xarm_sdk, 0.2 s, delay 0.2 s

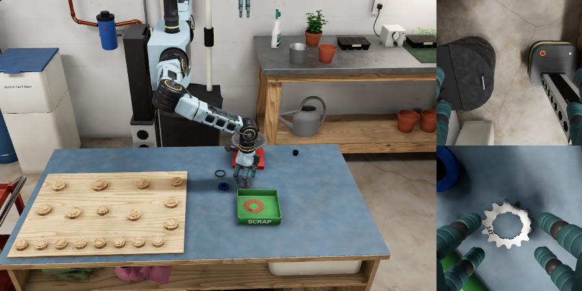R 367 -513 33, 0 0 -100, 46 89 0, 49, tips 19 -32 131, 19 33 131, -19 33 131, -19 -33 131. L 382 421 398, 0 0 -100, 0 -100 0, 112, tips 19 66 131, 19 -66 131, -19 -66 131, -19 66 131. Base. Camera 277 -1733 1031, -1 82 -57, 100 1 0
right.set_servo_cartesian([366.6, -512.7, 33.0, -180.0, 0.0, 152.4])
right.set_gripper_position(372)
right.move_thumb(18.6, -32.3, 131.4)
right.move_index(18.6, 32.8, 131.2)
right.move_middle(-18.6, 32.8, 131.3)
right.move_ring(-18.6, -32.6, 130.9)
left.set_servo_cartesian([382.5, 421.3, 397.5, 179.9, 0.1, 0.1])
left.set_gripper_position(850)
left.move_thumb(18.6, 66.1, 131.1)
left.move_index(18.6, -66.1, 131.0)
left.move_middle(-18.6, -66.1, 131.0)
left.move_ring(-18.6, 66.1, 131.0)
base.move(0.0, 0.0, 0.0)

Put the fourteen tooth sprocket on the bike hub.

right.set_servo_cartesian([365.2, -513.4, 14.8, -179.9, 0.0, 154.1])
right.set_gripper_position(266)
right.move_thumb(18.5, -24.8, 131.0)
right.move_index(18.6, 25.3, 130.9)
right.move_middle(-18.6, 25.4, 131.0)
right.move_ring(-18.6, -25.8, 130.6)
left.set_servo_cartesian([382.6, 421.0, 397.6, 180.0, 0.1, 0.1])
